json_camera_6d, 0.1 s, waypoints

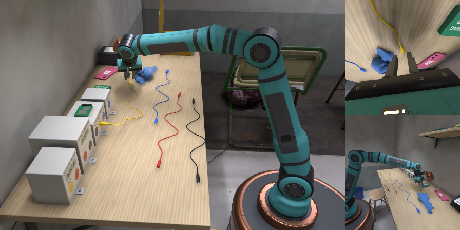R -213 -190 1420, -13 46 88, -97 12 -20, 25. Camera 675, 1 -83 -55
{"arm": {"position": [-0.213, -0.190, 1.420], "rotation": [0.194, 0.882, -0.428, -0.973, 0.116, -0.201], "gripper": 0.025}}

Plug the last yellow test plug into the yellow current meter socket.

{"arm": {"position": [-0.217, -0.169, 1.446], "rotation": [0.195, 0.882, -0.429, -0.973, 0.117, -0.201], "gripper": 0.025}}
